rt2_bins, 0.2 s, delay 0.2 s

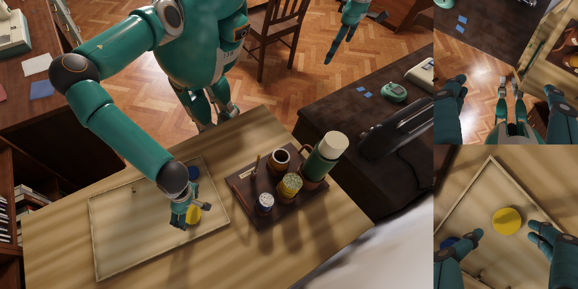R 383 -571 60, 2 0 -100, 28 -96 1, 75, tips 0 -47 145, 12 45 147, -12 46 147. L 490 81 291, 0 -1 -100, 0 -100 1, 126, tips 0 75 145, 12 -74 147, -12 -74 147. Base. Camera 588 -661 742, -35 41 -84, 79 61 -3

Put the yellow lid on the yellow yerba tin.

0 129 128 124 128 128 128 112 128 132 128 128 125 128 128 125 128 128 128 128 128 128 128 0 128 128 128 128 128 128 128 128 128 128 128 128
